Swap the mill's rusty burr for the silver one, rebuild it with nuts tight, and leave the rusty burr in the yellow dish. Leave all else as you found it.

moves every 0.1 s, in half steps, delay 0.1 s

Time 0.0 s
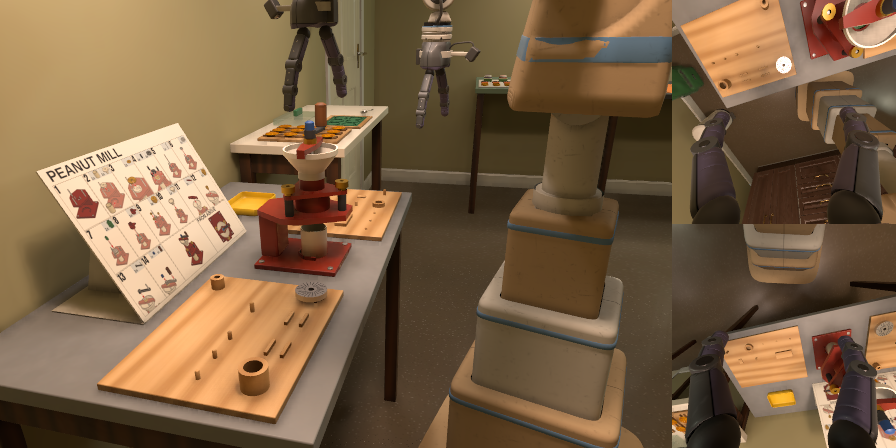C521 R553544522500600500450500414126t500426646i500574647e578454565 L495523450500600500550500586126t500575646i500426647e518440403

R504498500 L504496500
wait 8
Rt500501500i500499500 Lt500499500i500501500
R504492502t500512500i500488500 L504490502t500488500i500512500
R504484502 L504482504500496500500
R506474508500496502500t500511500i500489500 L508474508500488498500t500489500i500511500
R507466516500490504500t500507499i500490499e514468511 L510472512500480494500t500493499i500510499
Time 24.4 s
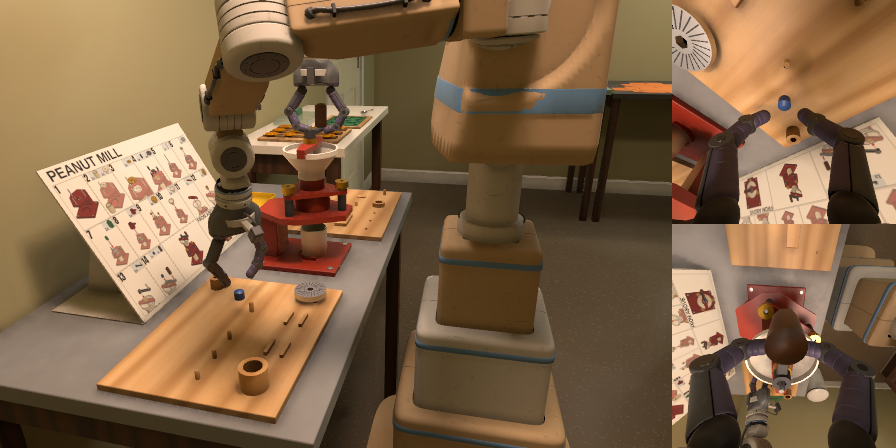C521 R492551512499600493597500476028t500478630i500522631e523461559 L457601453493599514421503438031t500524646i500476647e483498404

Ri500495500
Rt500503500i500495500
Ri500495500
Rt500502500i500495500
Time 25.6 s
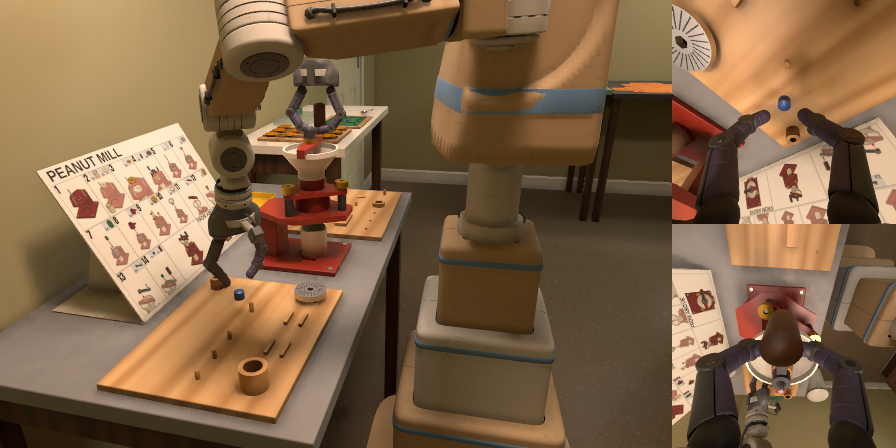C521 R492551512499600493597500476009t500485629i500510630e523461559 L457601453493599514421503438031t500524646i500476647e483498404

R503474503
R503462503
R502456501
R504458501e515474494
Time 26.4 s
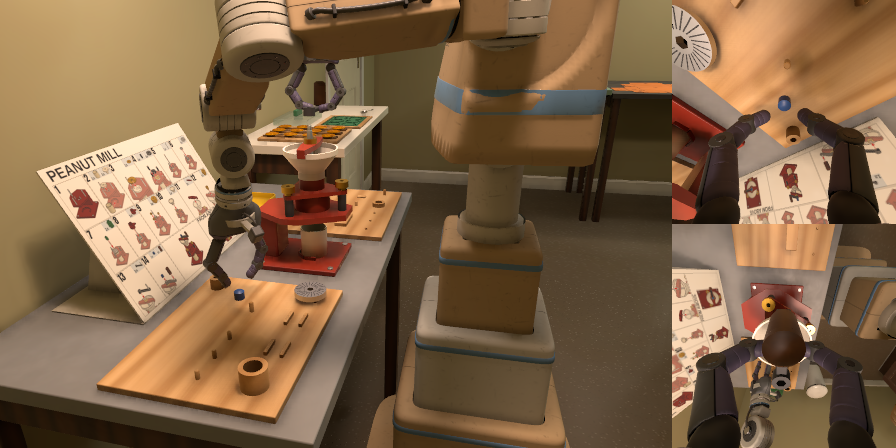C521 R492540512499600493597500476009t500485629i500511631e527454559 L457601453493599514421503438031t500524646i500476647e483499404

hold
R503494503 L504494501t500511500i500489500
R503482505 L504488501t500523500i500477500
R503480514500498500500 L502478501t500533500i500467500
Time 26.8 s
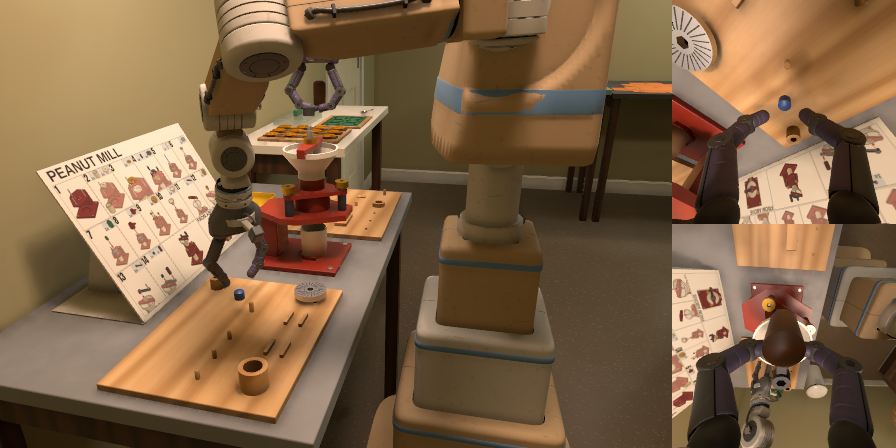C521 R492539512499600493597500476009t500485629i500511631e527454559 L458600453493599514421503438049t500533646i500468647e483498404

R502494533500492500500 L502466501t500538500i500462500
R497514556500488500500 L505454503500504500500t500525500i500471499
R496532575500484500500 L510444508500508500500t500516499e500460498
R497546587500480500500 L513434511500512500500i500493499
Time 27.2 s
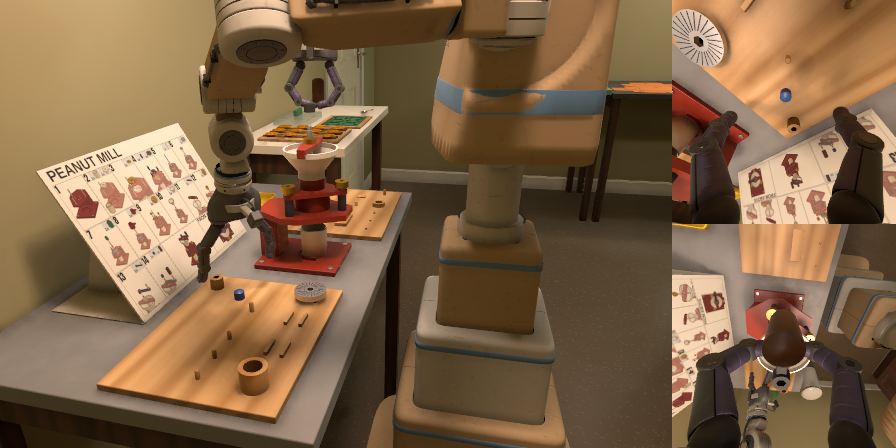C521 R491542523500600493599499484009t500485629i500511631e528455567 L458592453493599514420503441122t500570646i500431647e483492402

R497552589500480500500 L518430514498516500500
R497556587500480500500 L520430516498518500500
R496562585500480500500 L523428519498522499500
R497564579500482502500 L524430521498522499500
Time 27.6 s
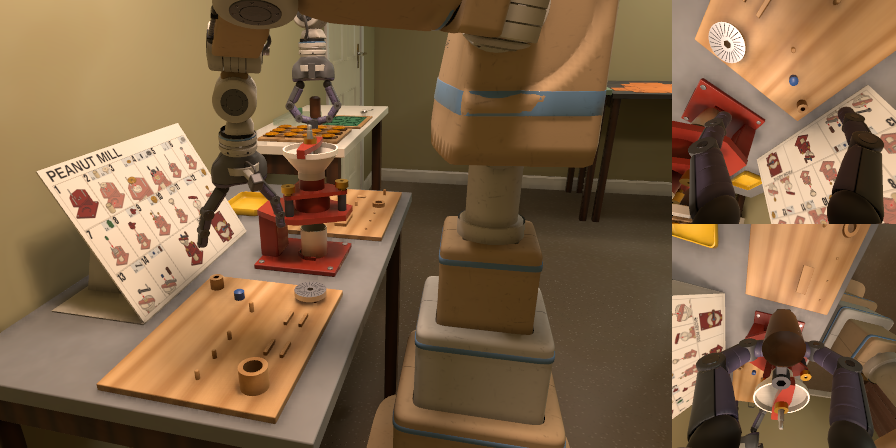C521 R490555542501600493600499500009t500485629i500511631e529462579 L462577457495599514412502452126t500572646i500428647e484482402

R496568577500482502500 L524430521498524500500
R495572573502484500500e494554534 L526432522498524500500
R497574571502484500500e494568534 L527434526498524499500
R497578571502484501500e498574535 L529436534498524499500
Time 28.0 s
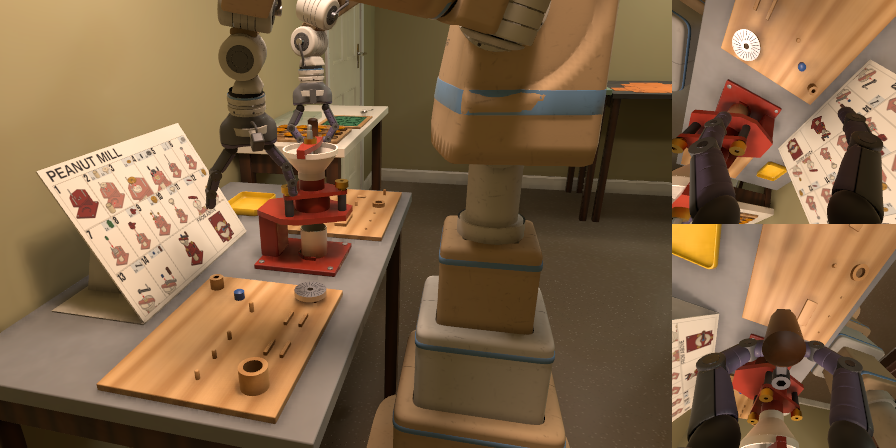C521 R488570558503600493599498512009t500485629i500511631e528473588 L467563462497599514405501468126t500572646i500428647e485472404

R498578568500484502500e501570529 L532442538498524499500
R497576565500486502500e501568520 L533444541498526500500
R497578556500488502500e498566511 L534450545500526500500
R498574544500490502500e497564503 L533456552500524500500
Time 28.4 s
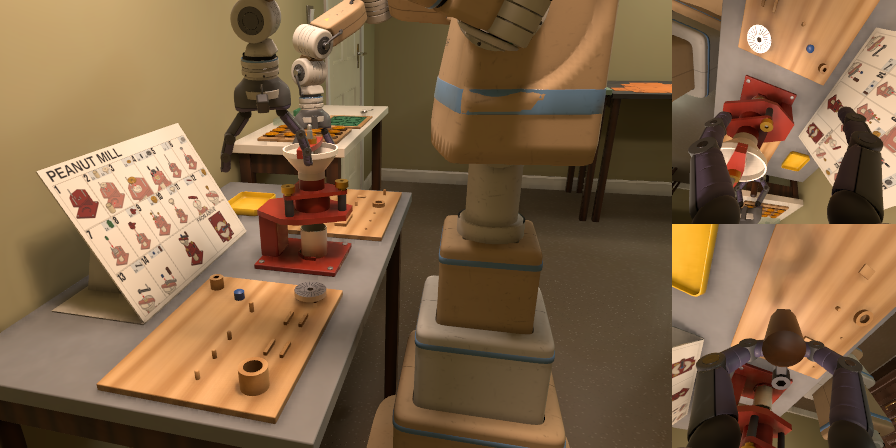C521 R487588572503600493597499523009t500485629i500511631e529488593 L473551471499599513401501486126t500572646i500428647e487464411

R499570531502492501500e495566495 L534462554498524500500
R500568518502494500500 L534466555498524500500
R501566506 L535470557500524500500
R501558498500500502500 L533472560500524500500
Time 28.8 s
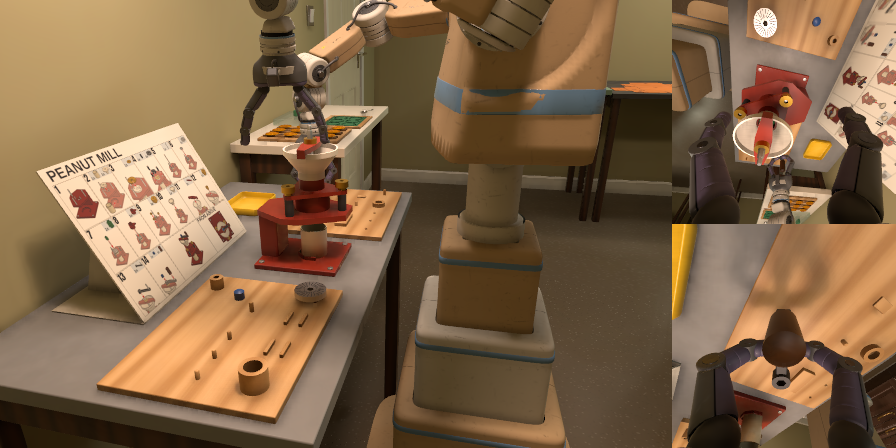C521 R487604577504600494596498527009t500485629i500511631e527500591 L480544483501599512400500504126t500572646i500428647e490460423

R503542497 L533472560500522500500
R503528497 L532476556500520500500
R501518498 L530488546500518500500
R501512498 L523502536500516500500
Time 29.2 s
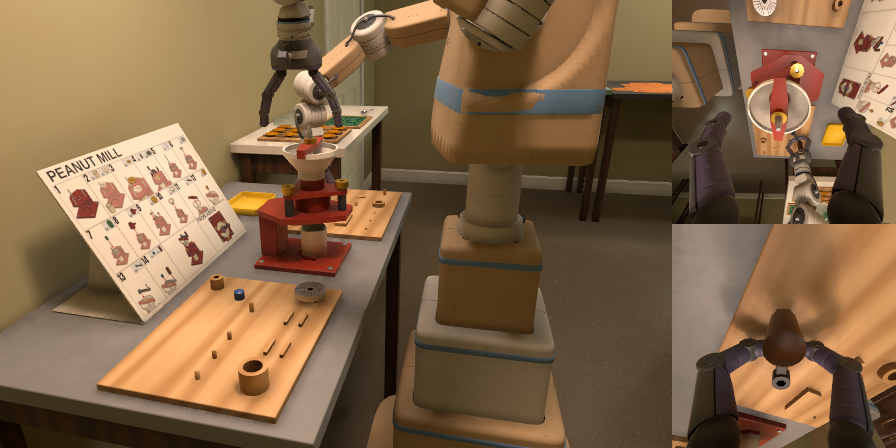C521 R487612577503600494596498527009t500485629i500511631e527506588 L487540495502599510402500520126t500572646i500428647e494457435

R501510498 L516518523500510500500
R501506498 L509524510500504500500
L503520503
L501512498
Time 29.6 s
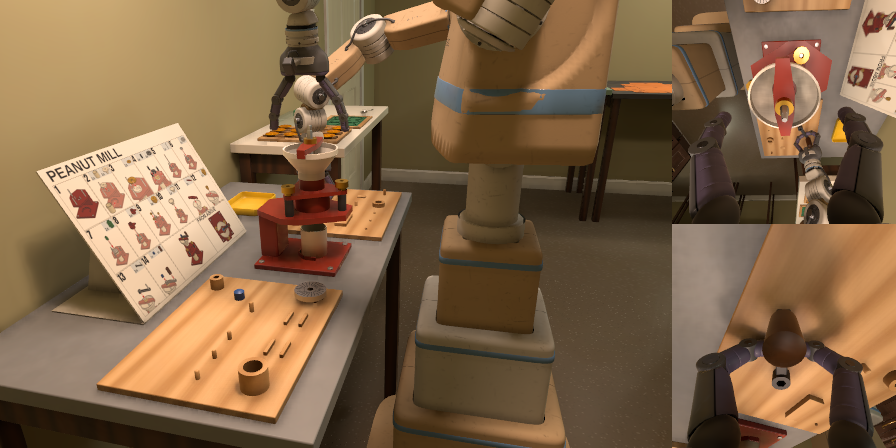C521 R487614577503600494596499527009t500486629i500511630e527508587 L489544499503599510403501525126t500572646i500428647e494460439

hold
hold
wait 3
L501498496
L501498494e502494500
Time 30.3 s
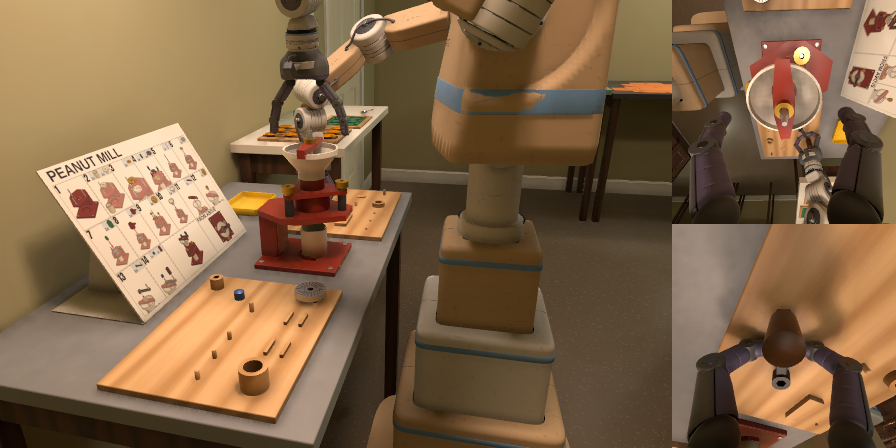C521 R487614577503600494596499527009t500486629i500511630e527508587 L489545499503599510403500524126t500572646i500428647e494460439

hold
hold
hold
Rt500504498i500493496 L502508500
